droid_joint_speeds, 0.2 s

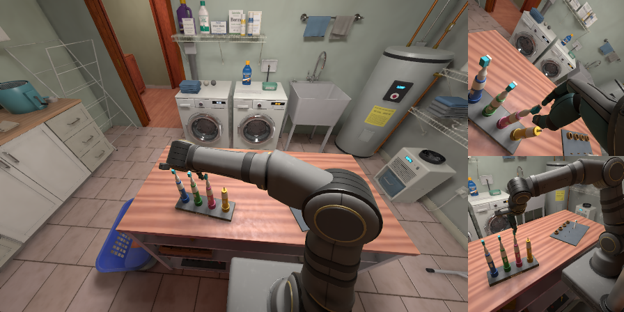R joints 6 19 71 98 -56 71 87, 384 308 284, 0 0 -100, 99 -13 0, 13, tips 13 21 105, 13 57 105, 5 36 62. Torso joints 586. Base. Camera 22 167 723, 73 6 -68, 9 -100 0

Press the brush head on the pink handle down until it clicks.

[-0.01, -0.03, -0.01, 0.06, -0.01, -0.04, 0.06, 0.84, 0.000, 0.000, 0.000, 0.000, 0.000, 0.000, 0.000, 0.000, 0.000, 0.000, 0.000, 0.000, 0.00]
